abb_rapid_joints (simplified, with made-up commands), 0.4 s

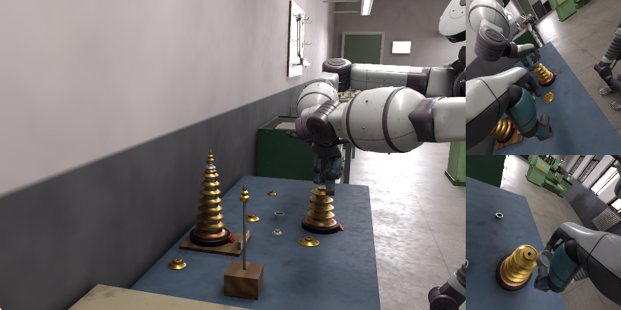R joints 118 14 -111 103 113 -102 -146, 524 5 182, -2 -3 -100, -61 -79 4, 21, tips 24 29 134, 25 86 135, 9 56 78. L joints 110 83 -96 122 117 -57 -56, 505 310 243, 0 -3 -100, -11 99 -3, 31, tips 23 -23 135, 24 -94 137, 9 -54 93. Torso joints 482. Base. Camera 452 1531 603, 26 -94 -21, -96 -27 1
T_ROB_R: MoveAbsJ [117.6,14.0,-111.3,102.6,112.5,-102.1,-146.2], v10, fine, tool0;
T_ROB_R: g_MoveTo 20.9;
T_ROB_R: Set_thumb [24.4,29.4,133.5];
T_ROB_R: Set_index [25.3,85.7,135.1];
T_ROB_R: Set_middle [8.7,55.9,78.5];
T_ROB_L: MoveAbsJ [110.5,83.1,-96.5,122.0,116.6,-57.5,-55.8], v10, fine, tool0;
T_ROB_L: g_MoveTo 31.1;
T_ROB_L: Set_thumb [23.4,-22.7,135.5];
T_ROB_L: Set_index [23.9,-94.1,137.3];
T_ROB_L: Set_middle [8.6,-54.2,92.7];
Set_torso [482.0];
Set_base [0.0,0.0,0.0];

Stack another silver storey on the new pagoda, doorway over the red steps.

T_ROB_R: MoveAbsJ [117.2,14.7,-111.1,102.0,113.5,-101.6,-144.2], v10, fine, tool0;
T_ROB_R: g_MoveTo 5.8;
T_ROB_R: Set_thumb [25.0,35.8,132.0];
T_ROB_R: Set_index [26.4,78.1,132.9];
T_ROB_R: Set_middle [8.7,55.9,78.4];
T_ROB_L: g_MoveTo 31.4;
T_ROB_L: Set_thumb [23.8,-22.2,135.6];
T_ROB_L: Set_index [24.0,-94.0,136.5];
T_ROB_L: Set_middle [8.6,-54.3,92.5];
Set_base [0.1,0.1,0.0];
